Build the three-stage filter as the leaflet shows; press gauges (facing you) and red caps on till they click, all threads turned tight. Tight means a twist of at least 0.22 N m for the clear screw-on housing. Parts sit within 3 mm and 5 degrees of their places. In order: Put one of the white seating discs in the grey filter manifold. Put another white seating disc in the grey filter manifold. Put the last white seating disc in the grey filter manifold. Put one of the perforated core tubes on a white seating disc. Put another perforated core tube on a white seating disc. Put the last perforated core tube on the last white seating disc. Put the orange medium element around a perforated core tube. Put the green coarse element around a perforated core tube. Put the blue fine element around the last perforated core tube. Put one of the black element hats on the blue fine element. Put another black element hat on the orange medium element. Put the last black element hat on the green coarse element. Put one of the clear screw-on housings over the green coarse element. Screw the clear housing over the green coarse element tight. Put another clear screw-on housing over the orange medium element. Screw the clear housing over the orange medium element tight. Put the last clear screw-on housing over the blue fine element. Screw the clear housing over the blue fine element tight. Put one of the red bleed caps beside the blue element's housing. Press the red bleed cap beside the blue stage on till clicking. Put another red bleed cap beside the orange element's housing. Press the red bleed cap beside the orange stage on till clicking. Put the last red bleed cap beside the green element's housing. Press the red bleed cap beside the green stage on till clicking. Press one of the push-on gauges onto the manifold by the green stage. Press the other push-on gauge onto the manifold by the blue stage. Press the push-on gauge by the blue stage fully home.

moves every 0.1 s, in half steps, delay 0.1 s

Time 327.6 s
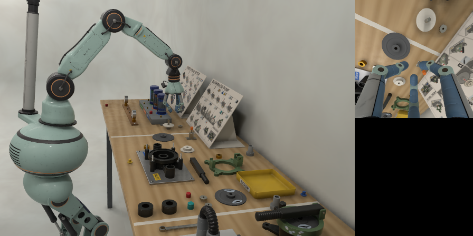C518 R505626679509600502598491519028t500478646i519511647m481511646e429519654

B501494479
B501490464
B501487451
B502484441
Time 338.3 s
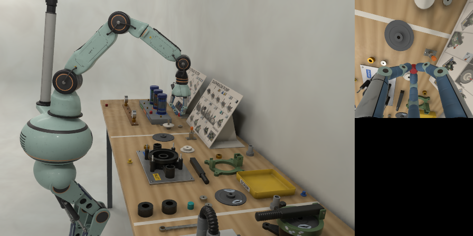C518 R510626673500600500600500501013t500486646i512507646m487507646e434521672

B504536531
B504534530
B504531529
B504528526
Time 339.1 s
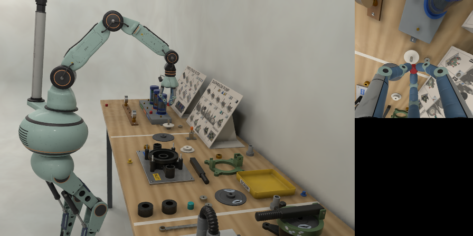C518 R494626716500600500599500516013t500486646i512507646m487507646e420521703

B502512511
B501508507
B501504504
hold
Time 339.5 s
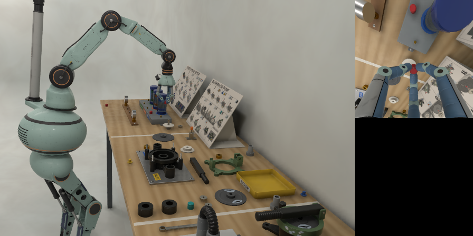C518 R492626722500600500598500519013t500486646i512507646m487507646e417521707

hold
hold
hold
R499496502
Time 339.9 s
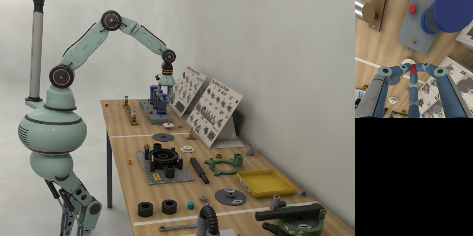C518 R492626722500600500598500519013t500486646i512507646m487507646e417521707

R493478512501500498500
R484460525500498497500
R468458551501496496500
R453466575502496494500
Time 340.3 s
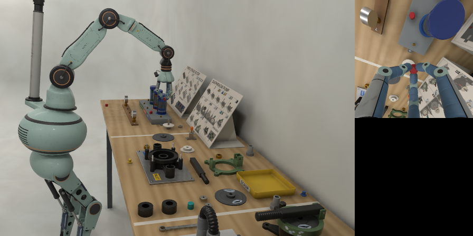C518 R488620728502600500598498520013t500486646i512507646m487507646e412518709

R445476589502498494500
R446488592501498496500
R446498592501496496500
R444506590502496494500
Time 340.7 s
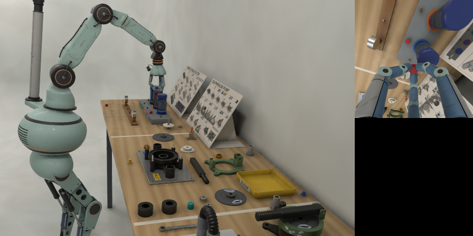C518 R476617748506600501597494522013t500486646i512507646m487507646e403513715

R445516589502496494500
R448530586504496495500
R455552576504496495500
R462570562504496495500t499510495m513494493
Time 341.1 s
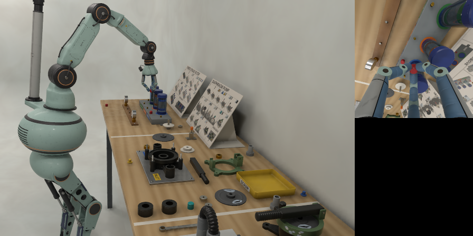C518 R465623766511599502596489525013t500486646i512507646m487507646e399514722

R474582543502496494500
R485582524
R493568510502498497500
R498546503
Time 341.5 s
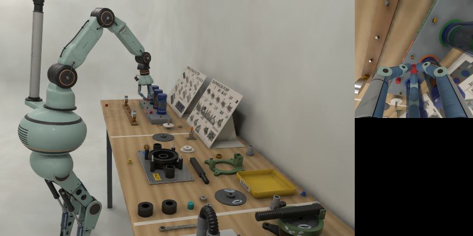C518 R461640773514599503595486527013t500486646i512507646m487508646e403520729

R498528499
R498520499
R500512500
R500506500t499510495i487494493m512492493
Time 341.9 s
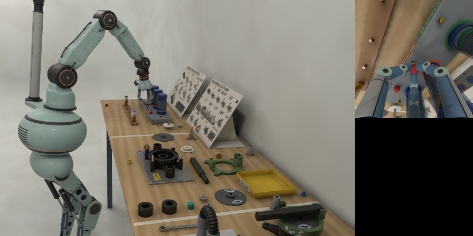C518 R461645773514599504595485527013t500486646i512507646m487508646e405522730

hold
hold
hold
R500506500
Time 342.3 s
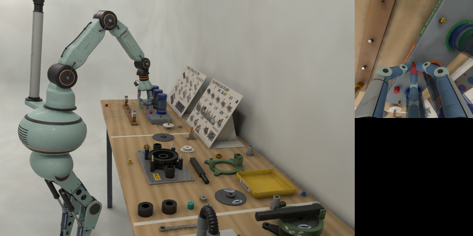C518 R461645773514599504595485527013t500486646i512507646m487508646e405522730

R500514500
R502516501
R502514501
R500508500
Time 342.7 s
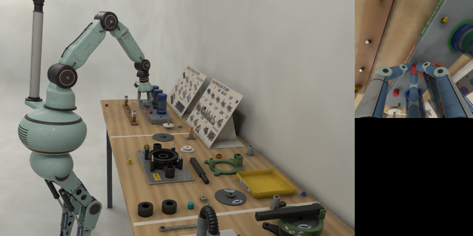C518 R461648773514599504595485527013t500486646i512507646m487508646e406524732

hold
hold
Rt499508496i490495495m509494495
Rt500503499i497498499m503498499
Rt500499500i501501500m499501500
